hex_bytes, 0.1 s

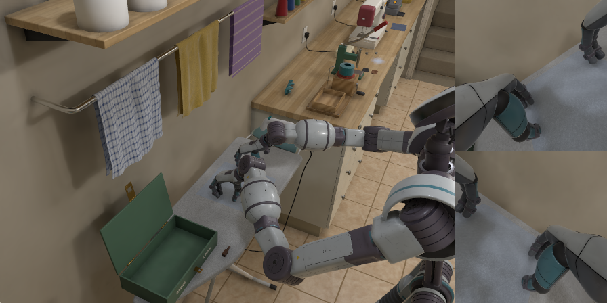R 122 1296 1662, -1 100 0, -89 -1 45, 51, tips 22 22 153, 30 93 155, 6 94 154. L 23 1297 1462, -1 100 0, 89 1 -46, 50, tips 22 -23 153, 30 -93 155, 6 -94 154. Base. Camera 2210, 1 59 81, 100 -2 0

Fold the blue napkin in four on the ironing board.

80380181680080080092B8008008008008008008008008007FB7FE8188107FF800931800800800800800800800800800800800800
